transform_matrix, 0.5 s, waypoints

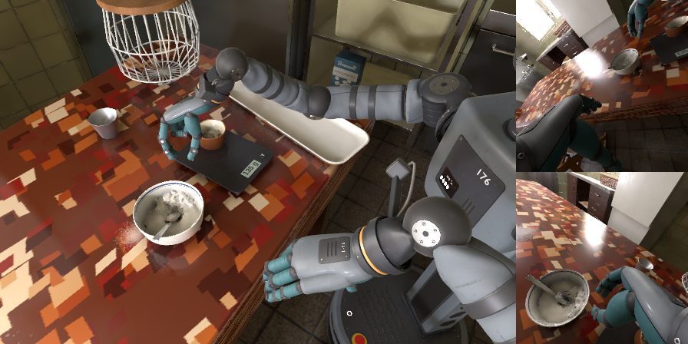R 613 -238 898, 12 33 -94, 93 -36 0, 26, tips 15 26 125, 24 67 126, 6 67 126, -10 40 66, -22 39 59. L 429 111 942, 0 0 -100, -94 34 0, 96, tips 15 12 123, 21 -106 124, 4 -106 125, -13 -107 122, -28 -104 102. Camera 551 318 1443, -13 -65 -75, -98 19 0
right matrix: 0.339 0.933 0.122 0.613 0.873 -0.361 0.328 -0.238 0.350 -0.005 -0.937 0.898; gripper: 0.026; thumb: 0.015 0.026 0.125; index: 0.024 0.067 0.126; middle: 0.006 0.067 0.126; ring: -0.010 0.040 0.066; little: -0.022 0.039 0.059
left matrix: -0.339 -0.941 0.004 0.429 -0.941 0.339 -0.002 0.111 0.000 -0.005 -1.000 0.942; gripper: 0.096; thumb: 0.015 0.012 0.123; index: 0.021 -0.106 0.124; middle: 0.004 -0.106 0.125; ring: -0.013 -0.107 0.122; little: -0.028 -0.104 0.102

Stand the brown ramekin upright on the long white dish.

right matrix: 0.425 0.905 -0.003 0.545 0.905 -0.425 0.002 -0.388 0.000 -0.004 -1.000 0.866; little: -0.021 0.039 0.059
left matrix: -0.339 -0.941 0.004 0.429 -0.941 0.339 -0.001 0.111 0.000 -0.005 -1.000 0.942
